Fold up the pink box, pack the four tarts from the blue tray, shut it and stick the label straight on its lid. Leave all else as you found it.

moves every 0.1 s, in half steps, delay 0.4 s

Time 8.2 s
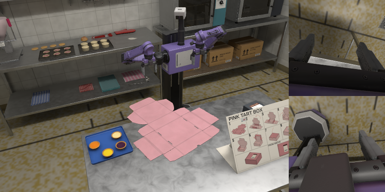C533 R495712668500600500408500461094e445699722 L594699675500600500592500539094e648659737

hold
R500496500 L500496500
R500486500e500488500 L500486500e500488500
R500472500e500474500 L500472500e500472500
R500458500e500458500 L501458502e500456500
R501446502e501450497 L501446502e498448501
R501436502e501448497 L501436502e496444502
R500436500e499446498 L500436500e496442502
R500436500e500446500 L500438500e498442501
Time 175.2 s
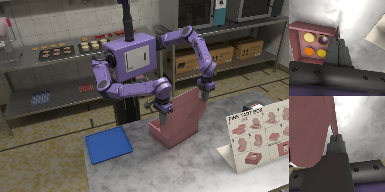C533 R511695487500600500560500420001e437659522 L575695535500600501559501420005e564621616

Le525562506
Le521564508
Le516564506
Le511568499
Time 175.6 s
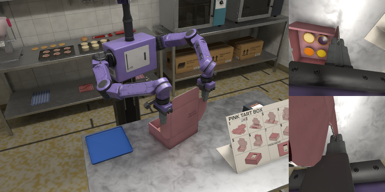C533 R511695487500600500560501420001e437659522 L575694535500600501559501420002e569628618

Le506568499
R500500500500504500500 L498502501499496503500e504560500
R498500505500514500500 L495502504499486503500e504540503
R494500510500526500500 L491502509499474503500
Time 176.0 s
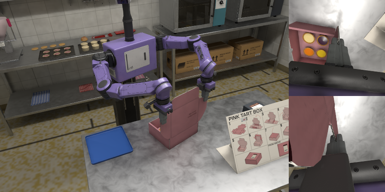C533 R511695487500600500560501420001e437659522 L575694535500600501559500420002e573641619

R489500519500544500500 L485502514498456501500
R488500526500558500500e474494492 L477502517498442501500
R490500529500568500500e474490492 L473502517499434503500
R492500530500570500500e475490494 L470502516499430503500
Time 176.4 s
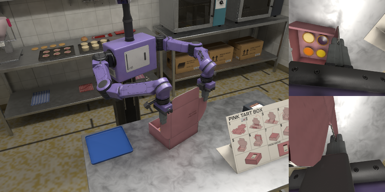C533 R510695488500600500558501418001e437659522 L575694535500600501562501421002e574648618

R494500534499570498500e475492494 L467502515498430501500
R496502537498570496500 L465504515496428500500
R498502538498570496500 L462504514496428500500e510488515
R501502539497570495500 L461504512493428499500e508488512
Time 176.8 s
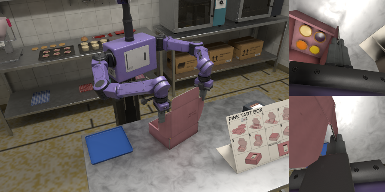C533 R508695492500600500526500403001e431657521 L571694539501600500585499447002e577646622

R504504540497570495500 L460506510493430499500
R504506540496570491500 L460506508490432498500
R505508542495568489500e481494498 L458508509488434497500
R505508542491566486500e479498499 L458510509483436497500e506486513
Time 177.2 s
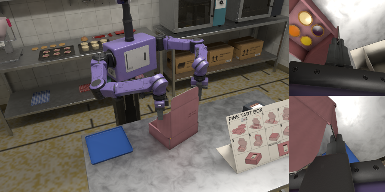C533 R507695498502600498484498401001e426656520 L566695541502600498599498487002e578643625

R505512542490562485500e478502500 L458514509480438496500e507490514
R502514541489558481500e473504499 L458516509476442496500e507490514
R499518540487548477500 L460520514472450493500e508492516
R493524541482538475500 L463524520469462490500e514500524
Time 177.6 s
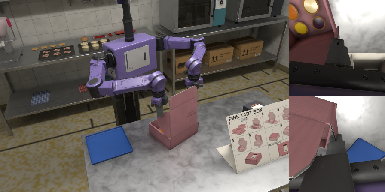C533 R508696504505600493450497413001e423654519 L560696542505600494597496523002e579640627

R484530541476524474500 L466532527466478485500
R477536540470512474500 L469538532464490480500
R473542537466504474500 L472544535464496475500
R474546534466500474500e447538514 L474546534463498473500
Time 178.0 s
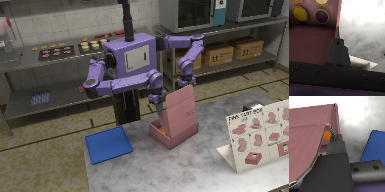C533 R508698511513598483423499436001e418655519 L553698544513598483583499555002e580638629

R477548531466500474500e452544516 L478550533464500475500
R480550527466500474500 L479552530464500475500
R482552526465500472500 L482556526464500475500e500556491
R484554523465500472500e477526513 L483556524464500475500e494572487
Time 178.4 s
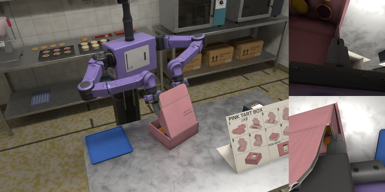C533 R505704518526590464417502445001e409659520 L547704549527590465577502563002e583639634

R487554519466502474500e483546519 L485556520464500475500
R489550514469500477500e485546520 L488552517467500478500
R492542511475500481500e490546520 L492544511474500483500
R494528507482500486500 L494532507481500487500
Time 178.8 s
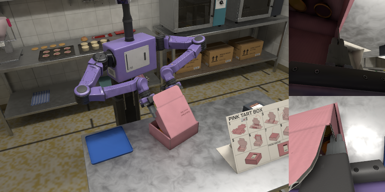C533 R502713523540574446418503443001e401666523 L544712554540574447578503563002e583645634

R498516505
R499506503496500497517 L499510503496500497517
hold
hold
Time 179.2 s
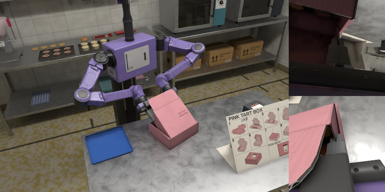C533 R500721526549556434418504443001e398674526 L541721557549556434578504562002e581657631

hold
hold
hold
R497492517495492509500 L497494508504514498500
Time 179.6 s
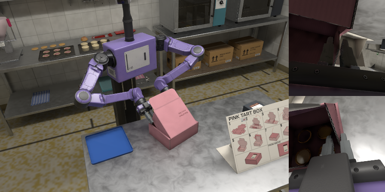C533 R499724526551552431418505443018e398676527 L541724557551552431579505562019e581660630

R495486536492482520500 L495490518507528497500
R494476556486472531500 L494484529512544497500
R495470569481464540500 L497482535516554497481
R502464574479460543500 L503480534518562496500
R510462573478458546500 L511482528520566495500
